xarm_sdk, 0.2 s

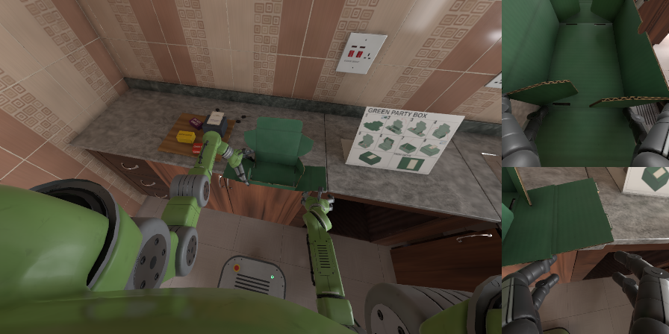R 483 -227 891, 71 -23 -67, -12 -97 20, 84, tips 18 -49 147, 18 51 147, -18 50 147, -18 -51 146. L 566 109 908, 1 -73 -69, -100 0 -2, 126, tips 18 100 128, 18 -103 128, -18 -66 146, -18 68 145. Base. Head 12 56. Camera 98 15 1638, 55 12 -83, 21 -98 0
right.set_servo_cartesian([483.3, -227.4, 891.1, 163.0, -45.6, 5.4])
right.set_gripper_position(564)
right.move_thumb(18.2, -49.1, 146.5)
right.move_index(18.4, 50.6, 146.5)
right.move_middle(-18.4, 50.5, 146.5)
right.move_ring(-18.4, -50.6, 146.3)
left.set_servo_cartesian([566.1, 108.8, 907.8, -178.1, -46.5, -91.5])
left.set_gripper_position(850)
left.move_thumb(18.1, 99.9, 127.5)
left.move_index(18.4, -102.9, 128.0)
left.move_middle(-18.4, -66.2, 146.4)
left.move_ring(-18.4, 67.8, 145.4)
base.move(0.0, 0.0, 0.0)
head.move(12.1, 56.1)

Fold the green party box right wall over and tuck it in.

right.set_servo_cartesian([493.7, -226.1, 914.8, 151.6, -40.3, 22.2])
right.set_gripper_position(581)
right.move_thumb(18.2, -52.1, 146.5)
right.move_index(18.4, 50.3, 146.2)
right.move_middle(-18.4, 50.0, 146.2)
right.move_ring(-18.4, -51.0, 146.3)
left.set_servo_cartesian([562.2, 106.8, 898.6, -180.3, -46.1, -90.6])
left.move_thumb(18.1, 100.1, 127.6)
left.move_index(18.4, -99.7, 130.2)
left.move_middle(-18.4, -64.3, 147.3)
left.move_ring(-18.4, 60.8, 147.3)
head.move(11.9, 56.1)
